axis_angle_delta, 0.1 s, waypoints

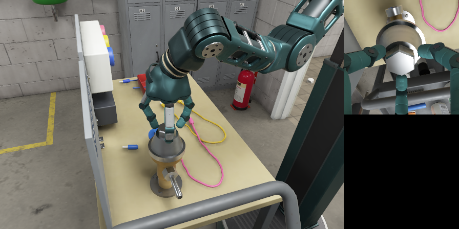R 608 37 208, 0 1 -100, -66 75 1, 51, tips 0 -33 152, 30 17 153, -29 17 152. Camera 781 454 583, -32 -73 -60, -92 39 3

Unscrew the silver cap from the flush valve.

position: 0.1 0.0 0.0; rotation: -0.01 0.01 -1.00 39.8; gripper: 4.0; thumb: 0.0 0.7 0.0; index: -0.7 -0.4 0.0; middle: 0.7 -0.4 0.0
